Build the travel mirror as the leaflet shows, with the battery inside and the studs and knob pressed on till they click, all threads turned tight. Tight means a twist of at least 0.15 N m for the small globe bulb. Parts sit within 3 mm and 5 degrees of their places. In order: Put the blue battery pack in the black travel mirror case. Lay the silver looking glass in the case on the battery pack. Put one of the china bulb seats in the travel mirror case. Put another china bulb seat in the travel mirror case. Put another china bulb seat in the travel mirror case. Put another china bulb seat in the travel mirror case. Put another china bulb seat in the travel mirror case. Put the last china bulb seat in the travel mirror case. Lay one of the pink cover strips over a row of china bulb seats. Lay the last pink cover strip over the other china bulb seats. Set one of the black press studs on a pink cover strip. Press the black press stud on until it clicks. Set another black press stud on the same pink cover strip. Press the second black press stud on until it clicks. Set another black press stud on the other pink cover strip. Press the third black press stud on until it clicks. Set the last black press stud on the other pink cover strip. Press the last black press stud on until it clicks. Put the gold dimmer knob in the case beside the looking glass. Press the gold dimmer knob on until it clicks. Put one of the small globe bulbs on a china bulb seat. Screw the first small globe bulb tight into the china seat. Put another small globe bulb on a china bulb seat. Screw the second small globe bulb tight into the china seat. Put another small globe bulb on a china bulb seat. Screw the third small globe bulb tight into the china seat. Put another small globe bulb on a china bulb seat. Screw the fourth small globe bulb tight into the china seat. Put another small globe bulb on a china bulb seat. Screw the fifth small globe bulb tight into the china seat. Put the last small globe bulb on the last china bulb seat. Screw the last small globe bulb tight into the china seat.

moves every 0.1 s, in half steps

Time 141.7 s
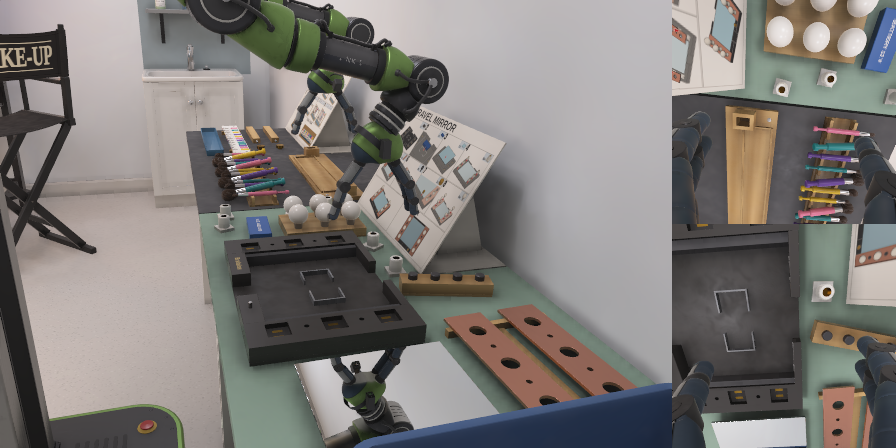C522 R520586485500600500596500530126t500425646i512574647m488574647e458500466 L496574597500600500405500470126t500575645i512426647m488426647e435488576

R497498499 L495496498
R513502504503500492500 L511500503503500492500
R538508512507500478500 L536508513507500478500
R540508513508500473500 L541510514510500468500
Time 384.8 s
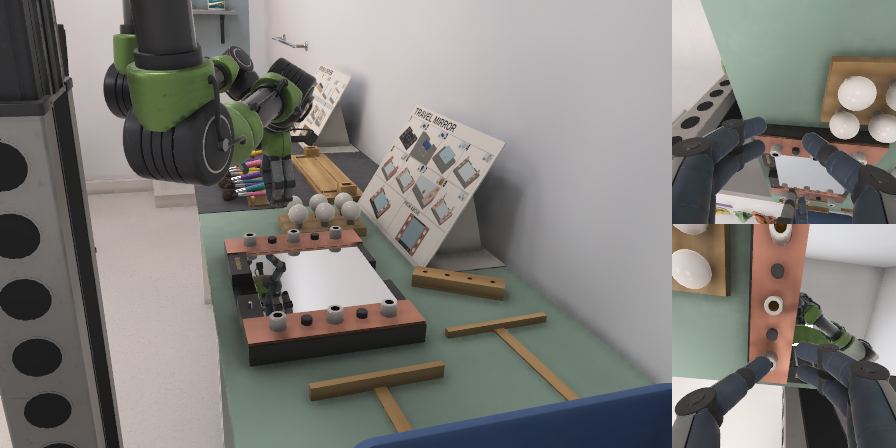C522 R473591512500600500546500411022t500479646i512519646m488519647e456540414 L458590558496591458599510514033t500525645i512476647m488476646e418539497

R499444498e500446500 L499444498e500446500
R499444498e500446500 L499444498e500446500
R498446496e500446500 L499446498e500446500
R498446496e500446500 L496446497e500446500
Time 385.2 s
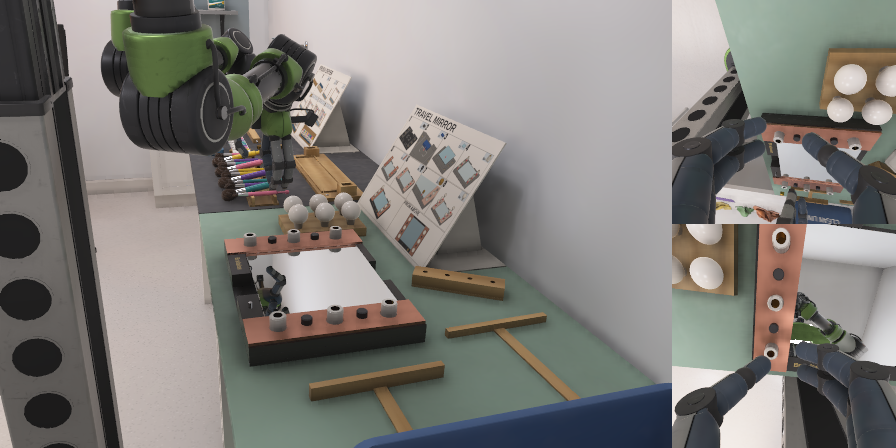C522 R473581512500600500546500411022t500479646i512519646m488519647e456531414 L458580558496591458599510514033t500525645i512476647m488476646e418530497

R498448496e500446500 L496448497e500446500
R499456498e500446500 L498454496e500446500
R499470498e500458500 L499470498e500458500
hold
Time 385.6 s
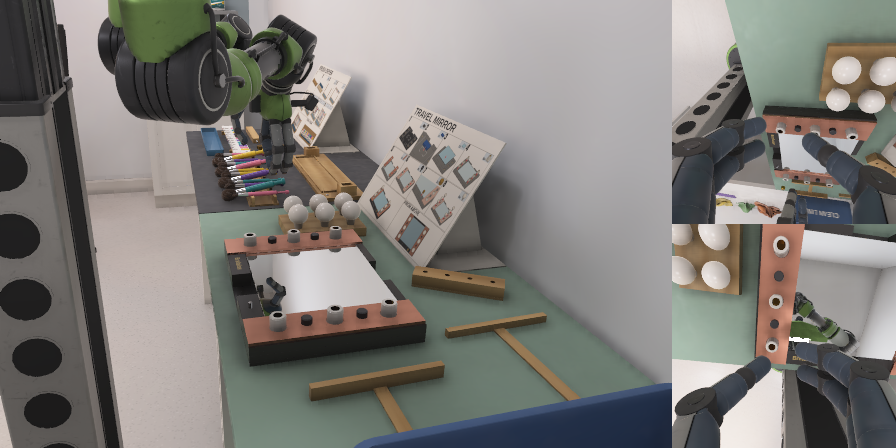C522 R473574511500600500546500411022t500479646i512519646m488519647e456522414 L458573558496591458599510514033t500525645i512476647m488476646e418521497

hold
hold
hold
B500504500
B500513500
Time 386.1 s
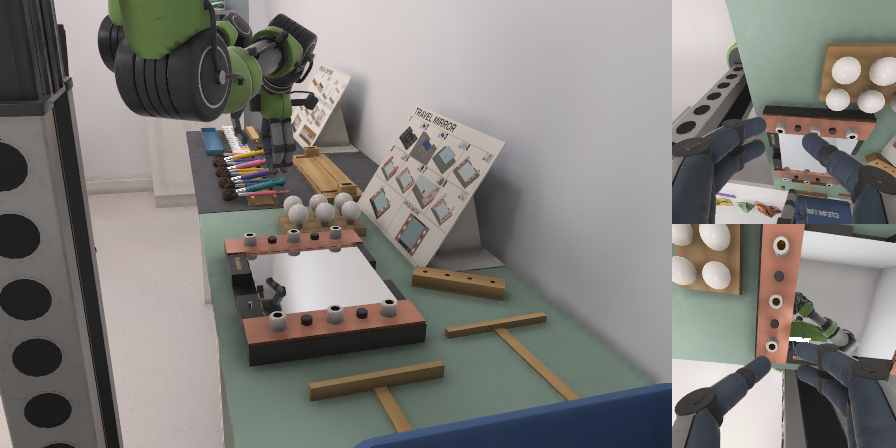C522 R473574512500600500546500411022t500479646i512519646m488519647e456521414 L458573559496591458599510514033t500525645i512476647m488476646e418520497

B501523500
B501526500
B500518500
hold
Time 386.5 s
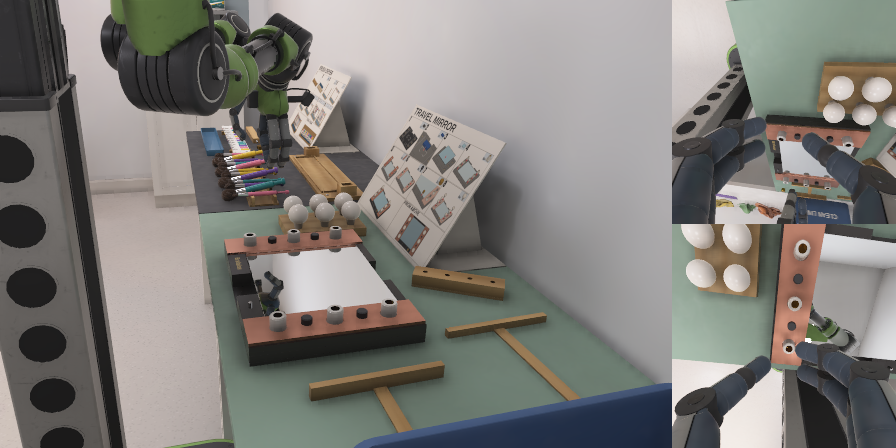C522 R471574520500600500546500411022t500479646i512519646m488519647e453521423 L455573567496591458599510514033t500525645i512476647m488476646e416520506

hold
hold
hold
hold
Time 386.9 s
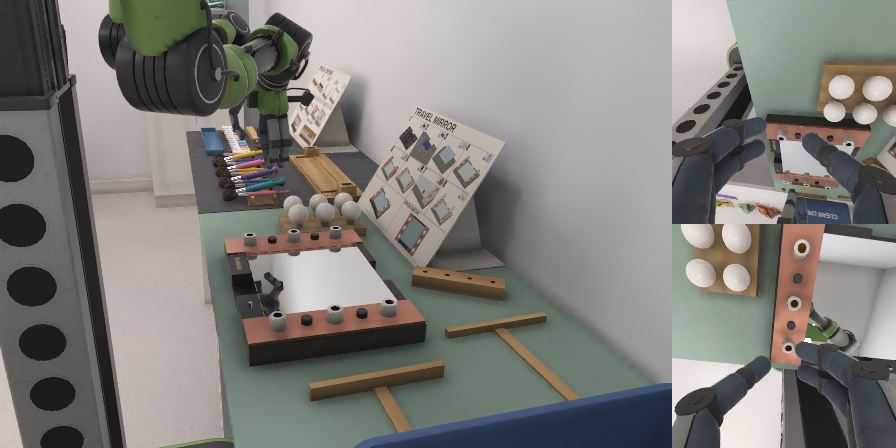C522 R471574519500600500546500411022t500479646i512519646m488519647e453521422 L456572566496591458599510514033t500525645i512476647m488476646e416520505

hold
hold
hold
hold
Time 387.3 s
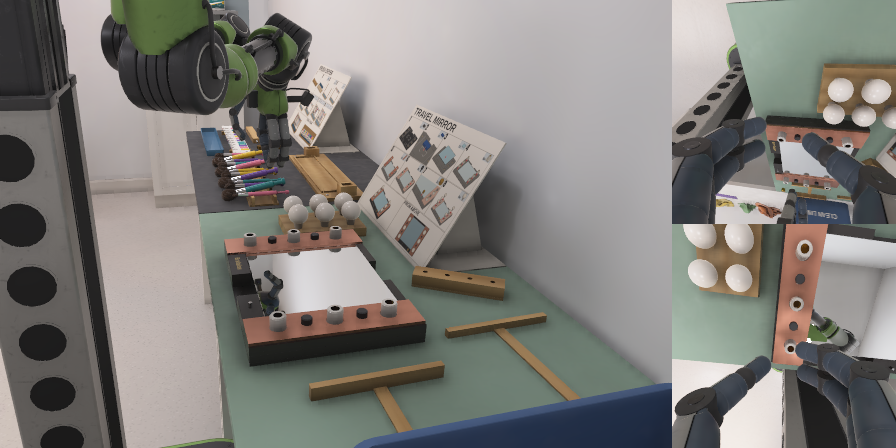C522 R470574521500600500546500411022t500479646i512519646m488519647e453521423 L455573568496590457599510514033t500525645i512476647m488476646e416520506

hold
hold
hold
R501504472500504500500t500496500i500505500m500505500
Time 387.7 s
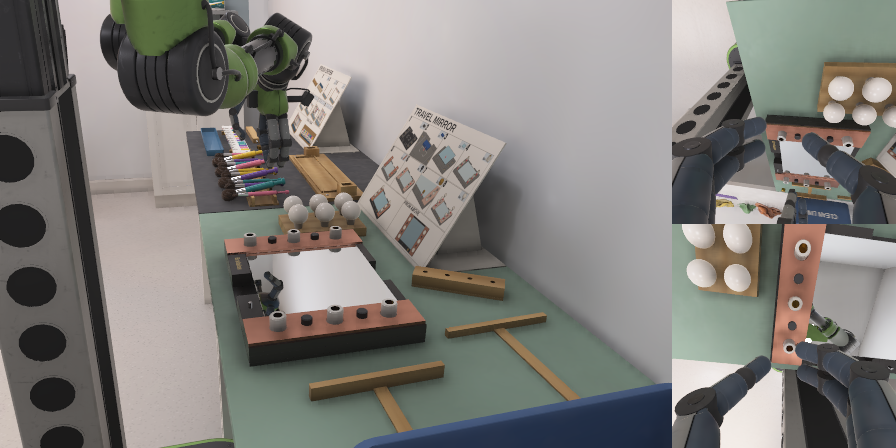C522 R471574520500600500546500411022t500479646i512519646m488519647e453521423 L455573567496591458599510514033t500525645i512476647m488476646e416520506

R504508444500506500500
R509516405500512500500i500504500m500504500
R512518381500516500500
R519522359498524501500
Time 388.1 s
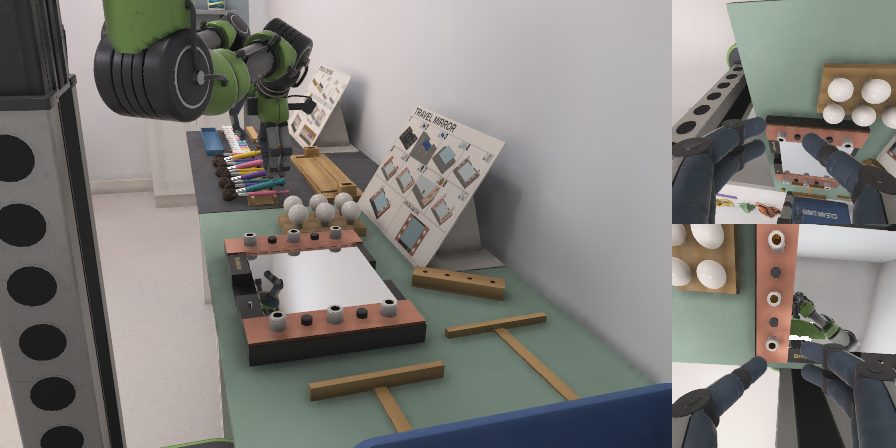C522 R472576508499600500540500409031t500476646i512523647m488523647e449522411 L455573568496590458599510514033t500525645i512476647m488476646e416520506

R527524348496530502500
R539526346495538503500
R552526349495548503500
R565526357495558503500
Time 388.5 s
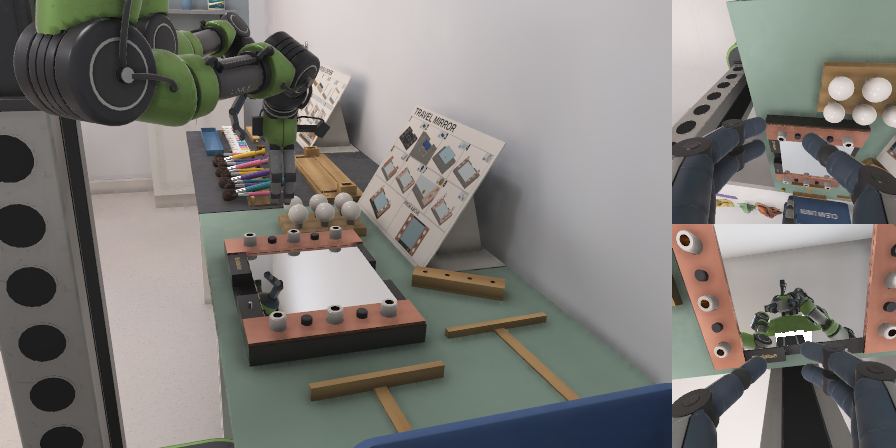C522 R478580482497600498521499402031t500475646i512523647m488523647e437518394 L455573567496591458599510514033t500525645i512476647m488476646e416520506

R577524363496564502500
R589524368498570501500
R601522373501574497500
R608522378502574495500
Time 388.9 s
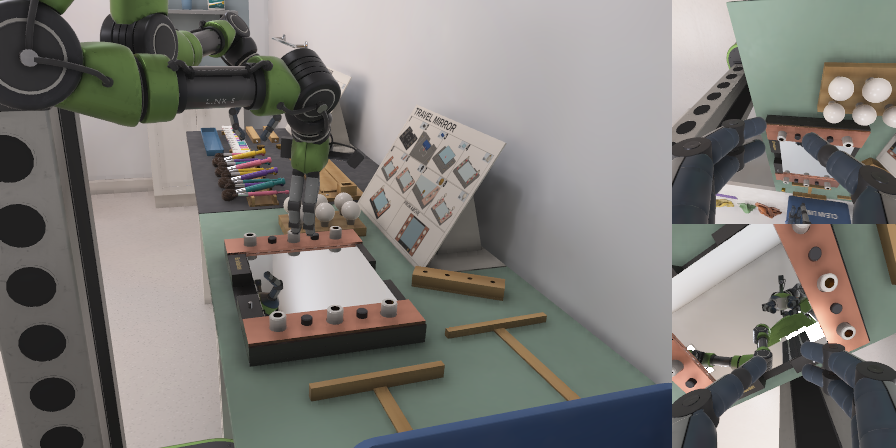C522 R493584460495600500481499402031t500475646i512523647m488523647e421515396 L455573567496591458599510514033t500525645i512476647m488476646e416520506

R613522384500570491500
R617522387499566489500
R620522388499560489500
R620522388501554488500
